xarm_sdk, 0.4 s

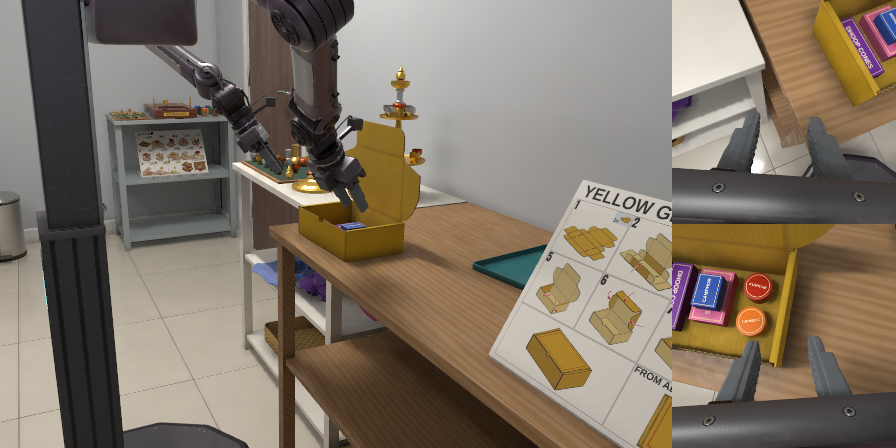R 425 -165 137, 55 18 -82, 28 -96 -2, 40. L 404 215 143, 52 -28 -81, -46 -89 1, 40. Base. Camera -169 -1249 456, 44 85 -28, 89 -45 2
right.set_servo_cartesian([425.2, -165.2, 136.8, -178.8, -35.4, 15.6])
right.set_gripper_position(308)
left.set_servo_cartesian([403.5, 214.6, 143.5, 179.4, -36.2, -26.7])
left.set_gripper_position(310)
base.move(0.0, 0.0, 0.0)

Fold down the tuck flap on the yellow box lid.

right.set_servo_cartesian([449.6, -187.5, 159.6, -179.1, -38.9, 32.4])
left.set_servo_cartesian([444.0, 163.2, 169.4, 179.5, -40.8, -39.5])
base.move(-0.1, -0.3, 0.0)
